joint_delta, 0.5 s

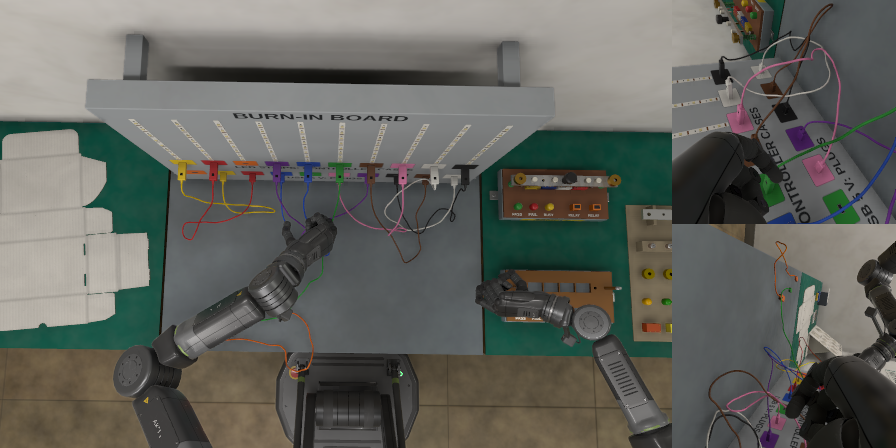R joints 10 75 -30 103 136 -45 -150, 412 -294 162, 73 34 -59, -43 90 0, 16, tips 17 25 106, 17 69 108, 7 44 74, -10 40 66, -21 39 60. L joints 47 39 -55 113 34 -62 -36, 523 118 208, 71 26 -66, -20 97 17, 45, tips 15 -5 123, 15 -87 121, 7 -43 74, -10 -41 66, -21 -39 60. Torso joints 383. Base. Camera 383 61 1275, 13 -1 -99, 1 -100 1

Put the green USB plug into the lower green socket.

R500500500500500500499501t500500500m500500500r500500500l501500501 L460534475604356272635472t501481483i502517487m500500500r500500500l500500500
